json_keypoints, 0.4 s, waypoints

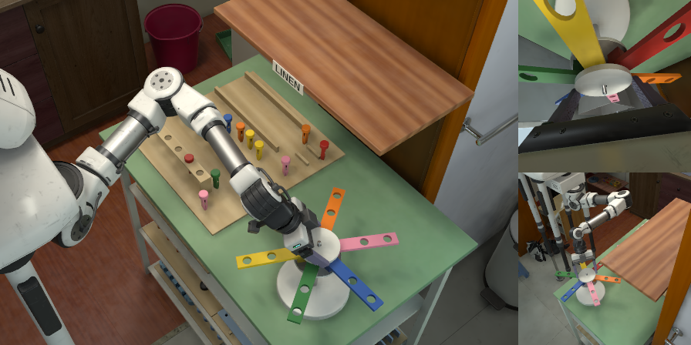R 678 -332 195, 51 -30 -81, 50 86 0, 93. Camera 84 -879 1411, 39 50 -77, 80 -60 1
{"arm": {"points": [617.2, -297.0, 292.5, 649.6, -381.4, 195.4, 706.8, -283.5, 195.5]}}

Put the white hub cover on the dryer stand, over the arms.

{"arm": {"points": [617.1, -297.0, 290.3, 645.9, -387.9, 193.2, 710.5, -277.0, 193.4]}}
